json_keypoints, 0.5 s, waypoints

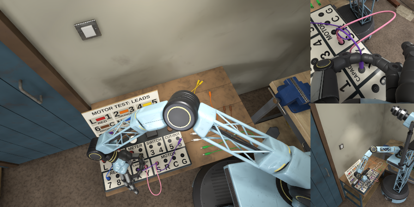R 230 609 102, -38 -61 -70, -85 52 0, 0, tips 0 -14 159, 30 102 173, 0 6 161, -30 102 173. Camera 108 483 1172, 42 0 -91, -14 -99 -6
{"arm": {"points": [275.4, 682.8, 185.7, 238.9, 604.2, 102.0, 221.8, 614.7, 102.1], "thumb": [0.0, -14.2, 158.6], "index": [30.3, 101.8, 172.8], "middle": [0.0, 6.2, 161.3], "ring": [-30.3, 101.8, 172.6]}}

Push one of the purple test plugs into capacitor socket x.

{"arm": {"points": [283.2, 704.0, 185.7, 246.7, 625.4, 102.1, 229.6, 635.8, 102.2], "thumb": [0.0, -9.7, 156.0], "index": [30.3, 101.1, 172.9], "middle": [0.0, -3.4, 155.6], "ring": [-30.3, 101.2, 173.4]}}
